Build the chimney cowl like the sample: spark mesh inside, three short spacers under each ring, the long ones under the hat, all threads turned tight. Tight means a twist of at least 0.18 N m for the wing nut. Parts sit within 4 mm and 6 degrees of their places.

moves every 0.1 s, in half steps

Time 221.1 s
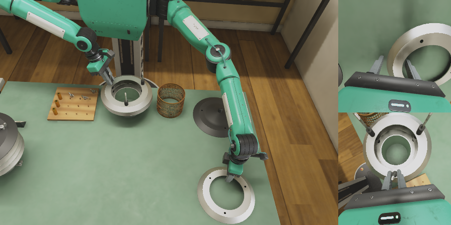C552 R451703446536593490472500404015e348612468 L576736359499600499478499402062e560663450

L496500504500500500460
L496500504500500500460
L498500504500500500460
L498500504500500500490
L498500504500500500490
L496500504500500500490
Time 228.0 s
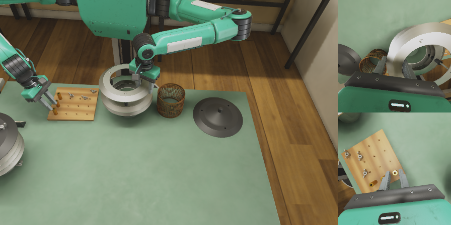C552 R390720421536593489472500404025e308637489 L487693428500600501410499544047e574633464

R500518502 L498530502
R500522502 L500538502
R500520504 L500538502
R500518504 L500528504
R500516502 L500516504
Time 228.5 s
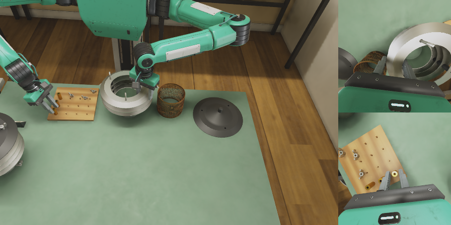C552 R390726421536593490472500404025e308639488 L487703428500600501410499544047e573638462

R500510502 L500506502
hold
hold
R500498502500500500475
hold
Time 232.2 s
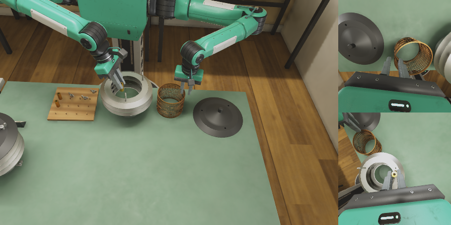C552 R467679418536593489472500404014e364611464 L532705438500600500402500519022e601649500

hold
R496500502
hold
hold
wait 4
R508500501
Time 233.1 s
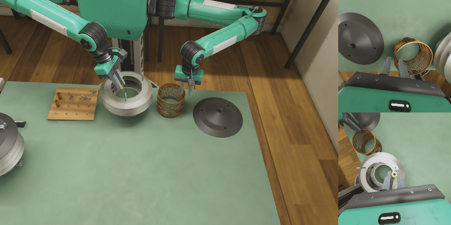C552 R467679418536593489472500404014e363611464 L532705438500600500402500519022e601649500

R518504499
R518508499498500498500
R508508501
R500508502
R498510502
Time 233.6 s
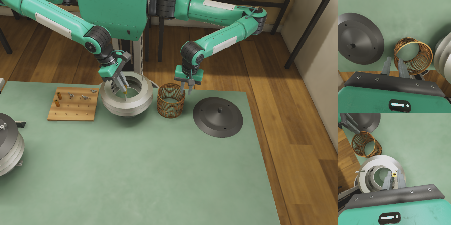C552 R470682417537592488472499404014e366612462 L532705438500600500402500519022e601649500

R498520502
R498530502
R498538504
R498542504
R498532502
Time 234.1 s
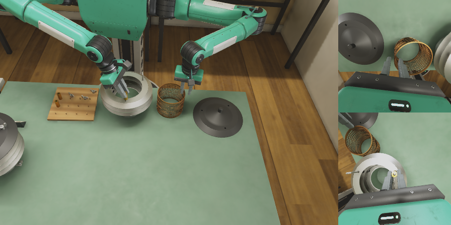C552 R470692417537592489472499404014e367616460 L532705438500600500402500519022e601649500

R498520502
R498508502
hold
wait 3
R498498502500500500511
hold
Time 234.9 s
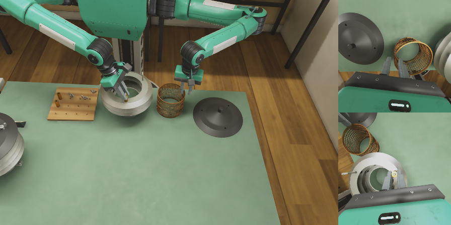C552 R470694417537592489472499404014e367617460 L532705438500600500402500519022e601649500

hold
hold
R488490505
R473476510
R449474518e457480519
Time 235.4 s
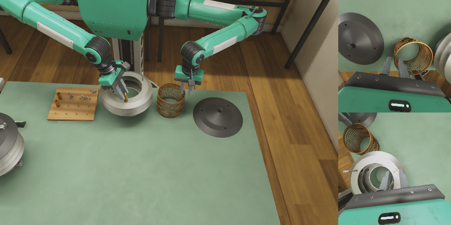C552 R467692418536592489472499404025e364616461 L532705438500600500402500519022e601649500

R422486528
R404504535
R398522535
R400532535
R398536535e416514538
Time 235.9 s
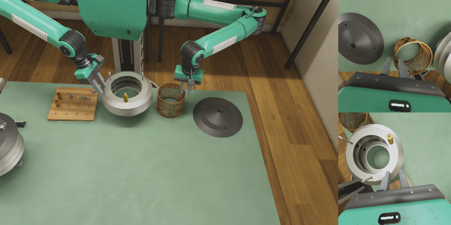C552 R446693425537592488472499404025e342615470 L532705438500600500402500520022e601649500

R398534535
R398534537500500502500
R398536537
R398536535e422526556
R400534535e426528559
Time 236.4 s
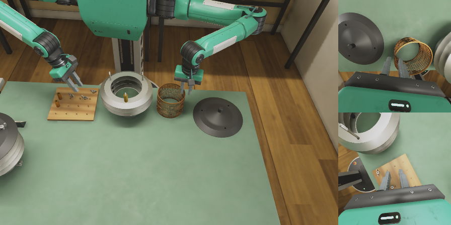C552 R418704434536592488471499404025e318621484 L532705438500600500402500519022e602649500

R398534535e426534565
R402536535e427552567
R410540532e431566567
R432542525
R465542512
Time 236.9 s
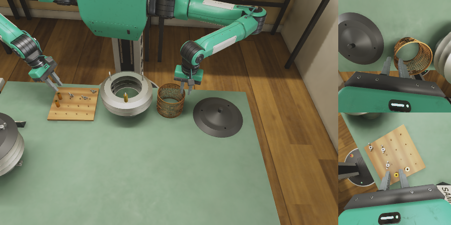C552 R390715444536592489472499404025e299634502 L531705438500600500402500519022e602649500

R490532505e494524498
R498516500e500516494
Re504506494
hold
hold
hold
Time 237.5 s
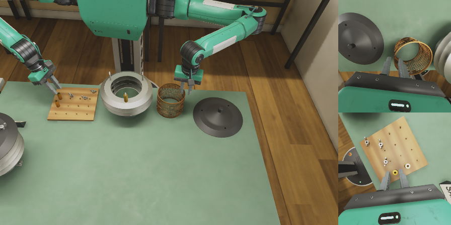C552 R389720444536593489472500404025e298637502 L532705438500600500402500520022e601649500

R500498502
R502498502
hold
hold
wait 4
R498514500
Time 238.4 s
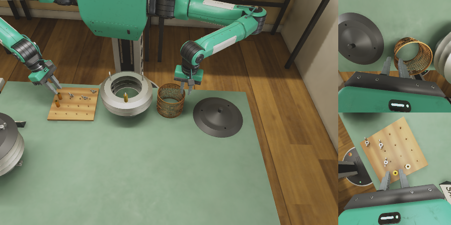C552 R389720444536593489472500404025e299637502 L532705438500600500402500519022e601649500

R498530500
R498534502
R500528502
R500516502
hold
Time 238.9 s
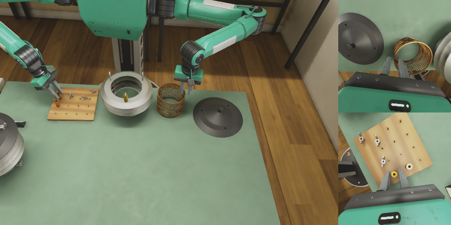C552 R389728444536593489472500404025e299641500 L532705438500600500402500519022e601649500

hold
R498498502500500500475
hold
R500498502
hold
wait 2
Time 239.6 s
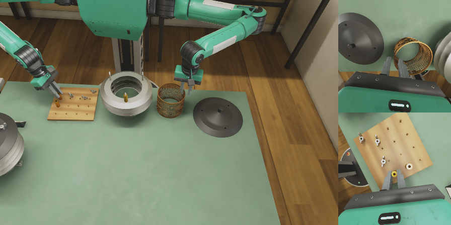C552 R389728444536593489472500404014e299640500 L532705438500600500402500519022e601649500

R500476502
R502452502
R520428505
R540416505e519456487 L500498502
R562416504e536450467
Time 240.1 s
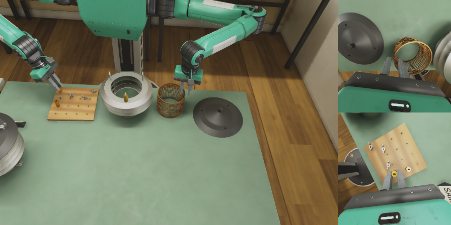C552 R393713444536593489471500404014e300634501 L532705438500600500402500519022e601649500

R579424507e545450457
R585430506e553450452
R585430506e557450454
R585428506e559450458
R583428508e561452462
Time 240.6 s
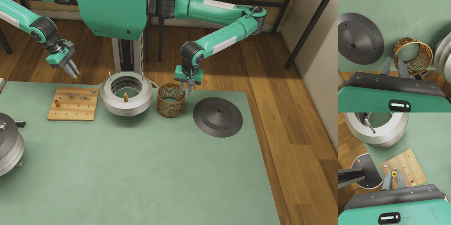C552 R416694445536593489471500404014e314620489 L532705438500600500402500519022e601649500

R585426508e566452463
R587430506e568456465
R591438506e578458464
R595446505e582458466
R599460507e588466464
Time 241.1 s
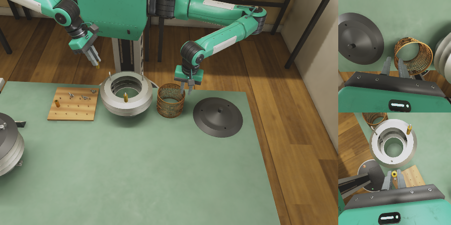C552 R442676447535593489471500404014e335606480 L532705438500600500402500519022e601649500

R603474509e596474463
R607492509e602480463
R607506509e604488465
R605512509500500500500e604496467
R595516507e596502473
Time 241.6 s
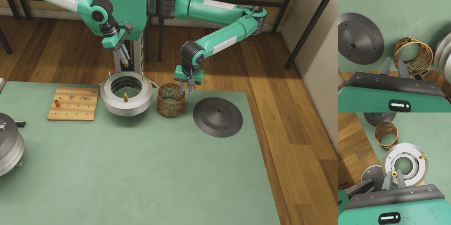C552 R472675448535593489471500404014e363601470 L532705438500600500402500519022e601649500

R567520505500500498500e569506481
R534520504
R512512503
hold
hold
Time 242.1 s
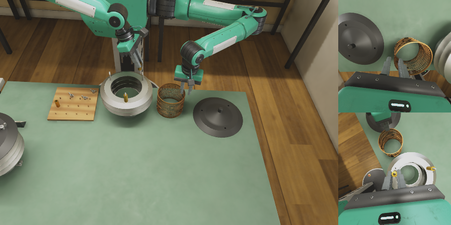C552 R482679449536593489471500404014e373601468 L532705438500600500402500520022e601649499

hold
hold
hold
R496498502
hold
R496498504
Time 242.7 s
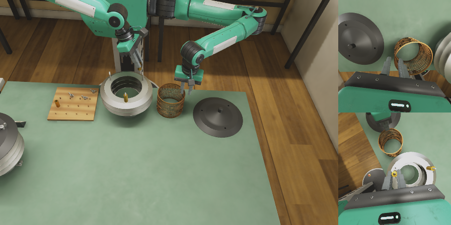C552 R482679449536593489471500404014e373601468 L532705438500600500402500519022e601649500

hold
hold
hold
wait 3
R508502499
R518508497
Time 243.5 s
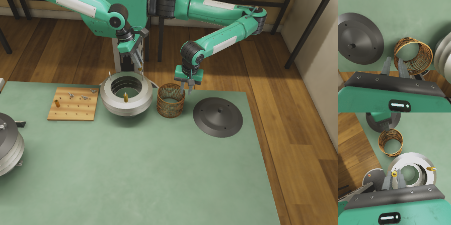C552 R482679449536593489471500404014e374602467 L532705438500600500402500519022e601649500

R516510499498500500500
R508508501
R502506502
R498510502
R498520502
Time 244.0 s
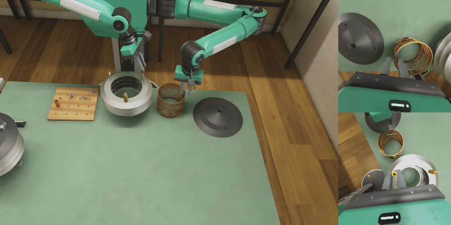C552 R485683448536593488471499404014e377603467 L532705438500600500402500519022e601649500

R498532502
R498540504
R498542504
R498532502
R498520502
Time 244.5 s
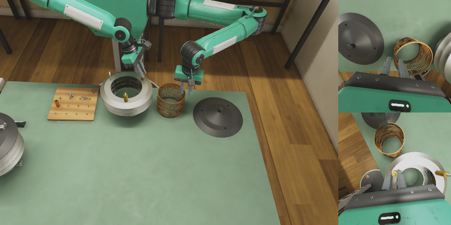C552 R485693448536593488471499404014e379606464 L532705438500600500402500519022e601649500

R498508502
hold
R498498502
hold
R498498502500500498511
hold
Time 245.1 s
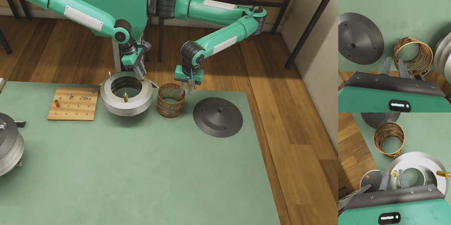C552 R485694448536592488471499404025e379607464 L532705438500600500402500519022e601649500

R498498502500500500500
hold
R496496504
R482484507
R465472508
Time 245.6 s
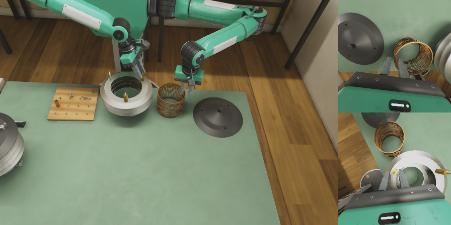C552 R483692449536593489471499404025e378606464 L532705438500600500402500519022e601649500

R440464506e441482518
R418464502
R403470493
R399478485
R396486481
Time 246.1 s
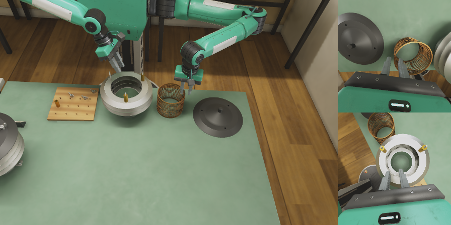C552 R462685447537592488471499404025e355604471 L532705438500600500402500519022e601649500

R394494481e404522529
R397506483e414526530
R398516481e416532532
R403528483e424538529
R405538483e430542529
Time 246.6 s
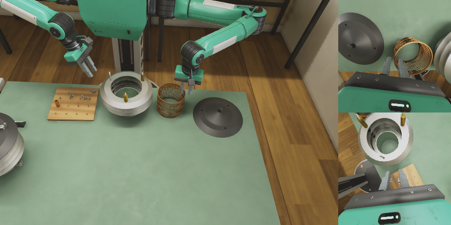C552 R431689441537592489471500404025e329612480 L532705438500600500402500519022e601649500

R409548484e434548527
R409552484e440548528
R411552484e444546530
R411552484e450546532
R411554484
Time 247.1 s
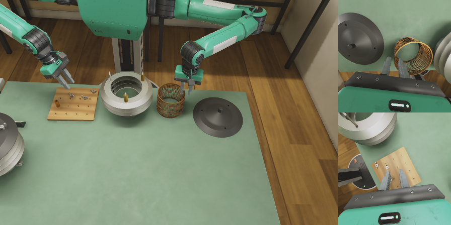C552 R409702436536592489472500404025e312624489 L532705438500600500402500519022e601649500

R411554484
R419554486
R433554489
R460550495e488522507
R484540499500500502500e503510492
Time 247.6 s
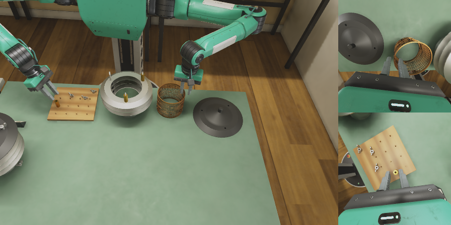C552 R389718433536593489472500404025e303635496 L532705438500600500402500519022e601649500

R498522500e507508487
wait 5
R500498502
hold
R500498502
hold
R500498502
hold
hold
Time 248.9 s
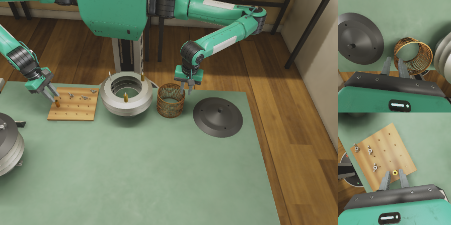C552 R389720432536593489472500404025e303636495 L532705438500600500402500519022e601649500

hold
hold
R500514502
R500528502
R500532502
R498528502
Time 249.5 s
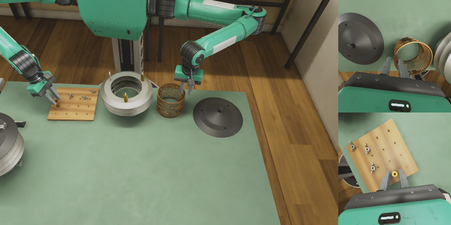C552 R389726433536593490472500404025e304638494 L532705438500600500402500519022e601649500

R498516502
hold
hold
R500498502500500498475
hold
hold
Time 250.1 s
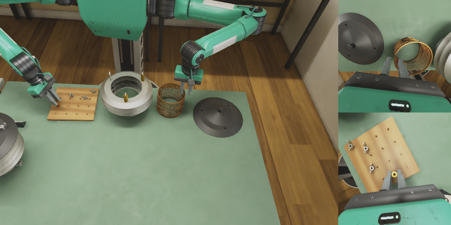C552 R389727433536593489472500404014e303640494 L532705438500600500402500519022e601649500

hold
hold
hold
R498476502
R502452504
R521432509e508464501
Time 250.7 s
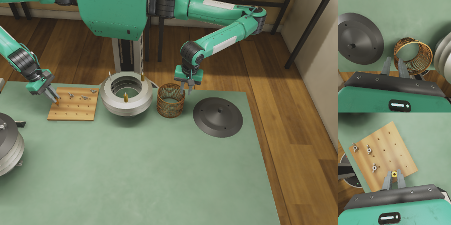C552 R389722433536593489472500404014e303638495 L532705438500600500402500519022e601649500

R545420513
R567422517500500502500
R582434522
R590436524
R590438524e554450464
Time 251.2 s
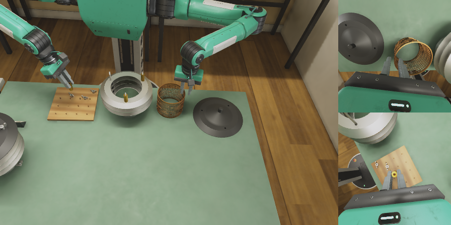C552 R411701438535593489471500404014e312625489 L532705438500600500402500519022e601649500

R588438524e558448466
R588436524e560452468
R586438524e562454472
R586438522e566456473
R586438522e566458475
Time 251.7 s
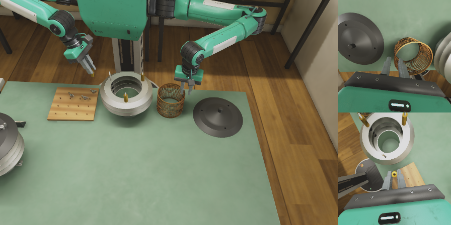C552 R433686443535593489471500404014e329611481 L532705438500600500402500519022e601649500

R580444522e563462480
R557466518e549476485
R533490510e531490488
R514500505
hold
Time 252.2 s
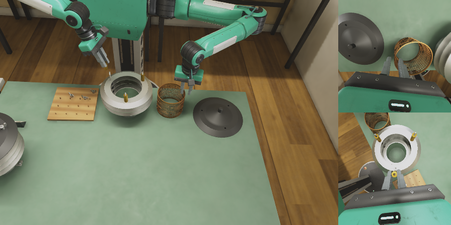C552 R447679447536593489471500404014e341604477 L532705438500600500402500520022e601649500

hold
R498498504
hold
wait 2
R496498502
hold
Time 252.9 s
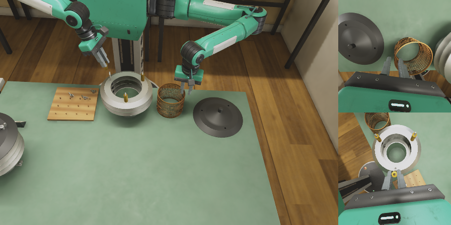C552 R447679447536593489471500404014e340604477 L532705438500600500402500519022e601649500

hold
hold
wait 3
R508504499 L498504502
R518508497500500498500 L498512502
R516508497 L498514502
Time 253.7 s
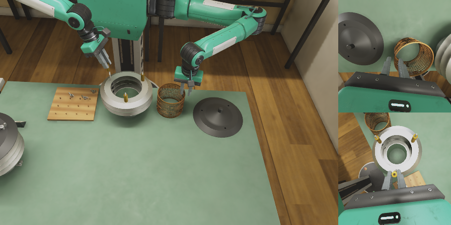C552 R450680446536593489471500404014e342605476 L532707438500600500402500519022e601649500

R508506499 L498514502
R500508502 L498514502
R498512502 L498514502
R498520502 L498514502
R500530502 L498516502
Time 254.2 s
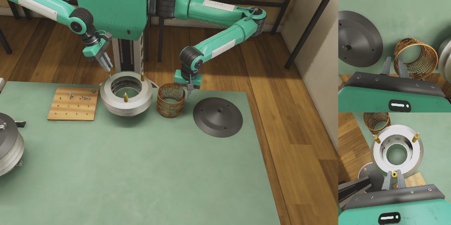C552 R451685446537592489471500404014e344606474 L532711438500600500402500519022e601650499

R498538502 L498512502
R498542504 L498508502
R498534504 L498506502
R496522502 L498506502
R498508502
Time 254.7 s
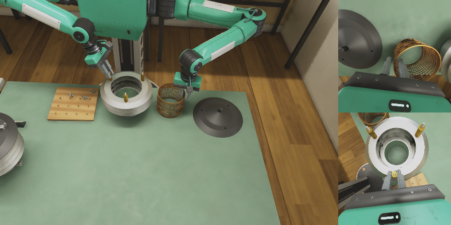C552 R450694446536592489471500404014e345609471 L532714438500600500402500519022e601651499

hold
hold
R498498502 L498498502500500502478
hold
hold
hold
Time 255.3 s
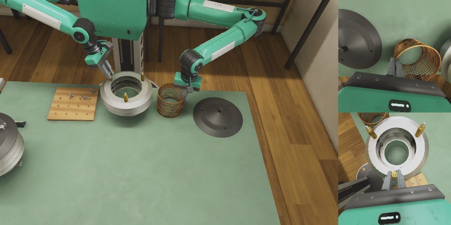C552 R451694446536593489471500404014e345609471 L532714438499600500402499519001e601651499

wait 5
L496496502
hold
hold
hold
R498498502500500500511
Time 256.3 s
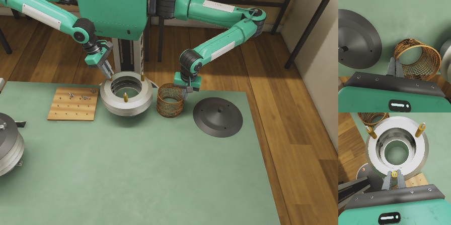C552 R451694446536593489471500404014e345609471 L531714438499600500402499519001e601651499

hold
hold
hold
R490492505 L498486502
R479480510e479492516 L500464502
